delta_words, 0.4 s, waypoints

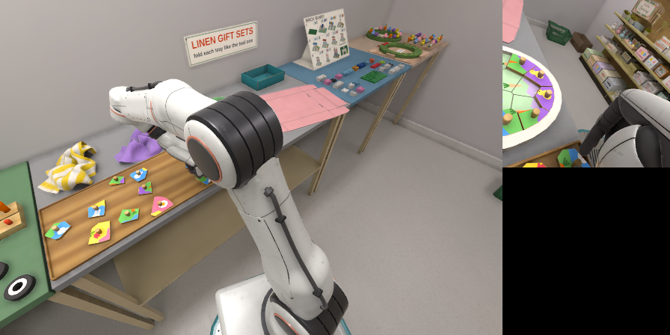R -161 536 478, 6 100 0, 98 -6 -17, 6, tips 21 46 176, 22 86 178, 9 62 105, -14 57 94, -30 55 85. Base. Camera 583, 0 74 68, 100 0 0

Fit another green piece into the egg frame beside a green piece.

R down 9 close 6t500505500i501492500m500500500r500500500l500500500 B500500500
